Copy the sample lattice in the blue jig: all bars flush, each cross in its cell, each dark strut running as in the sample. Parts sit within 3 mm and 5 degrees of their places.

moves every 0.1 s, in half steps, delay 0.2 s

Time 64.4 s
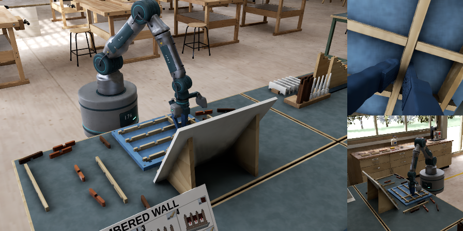C528 R516700594503600501585497553011e470556623

hold
hold
R501496502
R501484502
R501466502
R504450502
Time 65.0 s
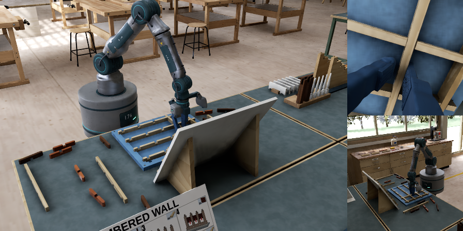C528 R516700594503600501585497553018e470555623

R511446502
R534454504500500500506
R568468509
R598482510
R613492512
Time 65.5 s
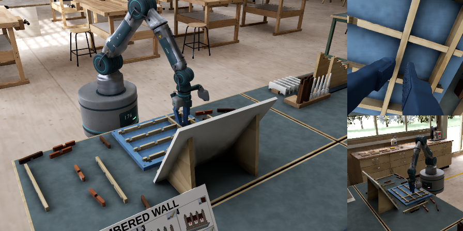C528 R521689595503600501585497553023e468552628

R619496513
R621496514500498500500
R620498515
R616500513
R605502511
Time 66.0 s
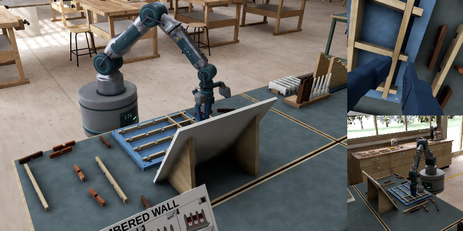C528 R551687598501600501585498553024e484565629

R588506510
R564512506
R535518503
R514516500
R503508501
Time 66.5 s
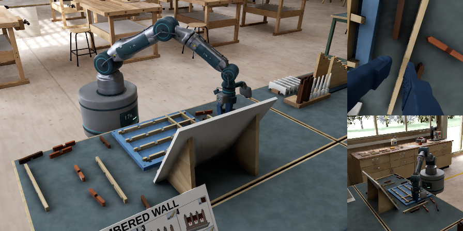C528 R575690601501600501585499553024e495580630

hold
hold
R496516498500498500500
R494538499
R494550499
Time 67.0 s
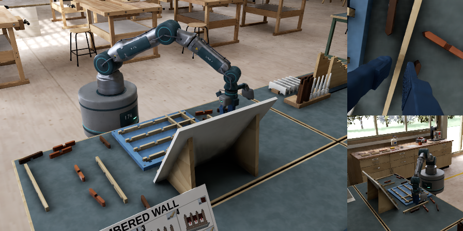C528 R576692601502600501584498554024e496582630

R496544501
R494528499
R493514497
hold
hold
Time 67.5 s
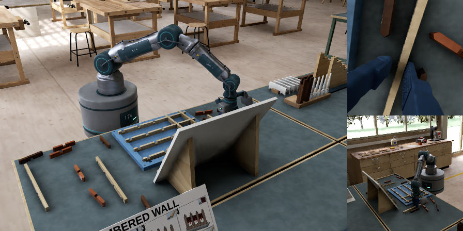C528 R575703600502600501584498554024e498587629

R497496499500500500476
hold
hold
hold
hold
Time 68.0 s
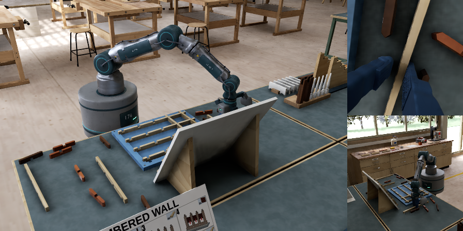C528 R575703600502600501584498554011e498587629

hold
R498476501
R496454501
R490434499
R479434497
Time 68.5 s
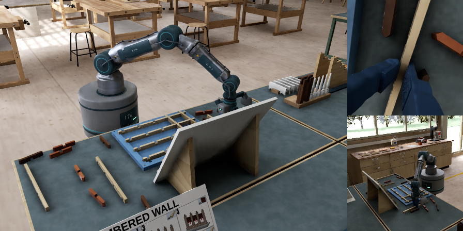C528 R575700600502600501584498554011e497584629

R452444488
R419462481
R393478474
R383490474
R377496473
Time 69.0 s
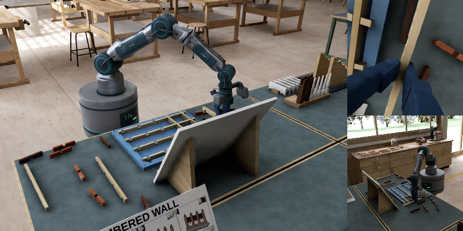C528 R563688597502600501584498554011e486568629

R377498473499502503500
R377496473
R379498471
R379498471
R380498473
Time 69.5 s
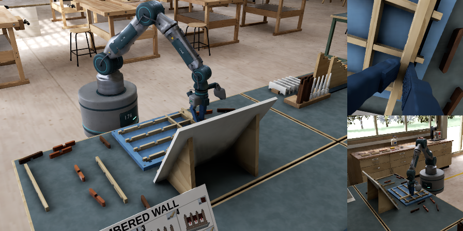C528 R529687589502600500584498554011e470555625

R384498475
R394498476
R413504480
R435510488
R465518494
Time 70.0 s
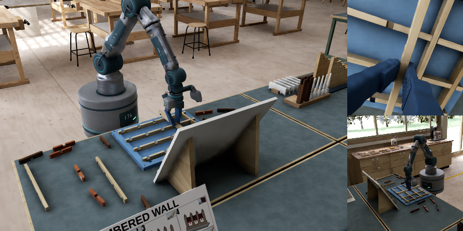C528 R503687583502600501584498554011e456547622

R487522499
R500516500
hold
hold
hold
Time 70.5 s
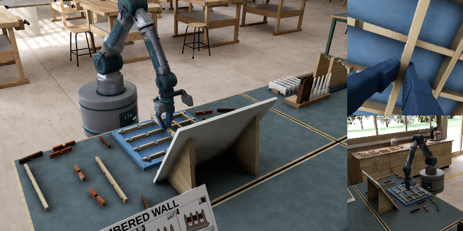C528 R496692581501600500584499554011e456549619

hold
R499498503
hold
R501498504
R499498503
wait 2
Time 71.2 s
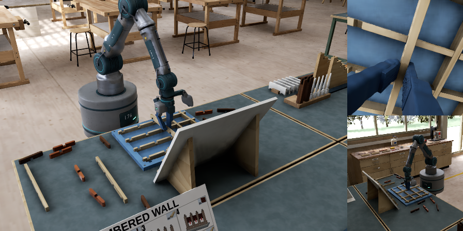C528 R496692582501600500584499554011e457549619

R498500501
R501504502501502497500
R501508502
R500508500
R498508501
R498510501
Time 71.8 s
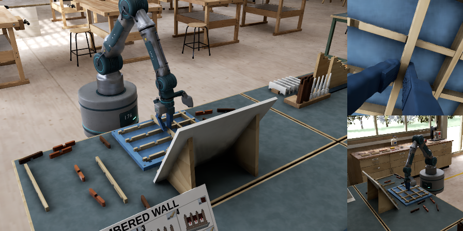C528 R497694582503600501585497553011e457550618

R498510501
R498510501
R499508503
R499508503
R499508503
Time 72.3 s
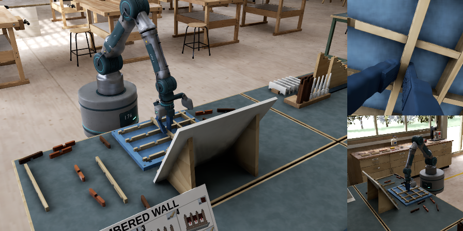C528 R497697582503600501585497553011e459551616

R498510501
R498510501
R500510500
R500508500
R498508501
